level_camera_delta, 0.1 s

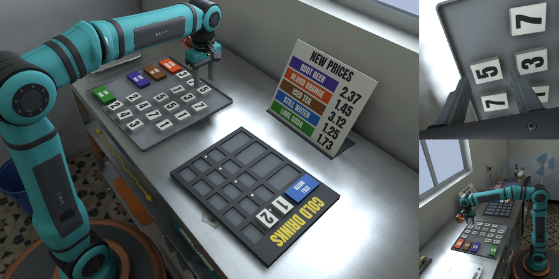R -20 668 956, 0 100 -1, -76 -1 -64, 50. Camera 730, 0 70 71, 100 0 0

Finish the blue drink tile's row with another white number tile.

R498505508501498500500
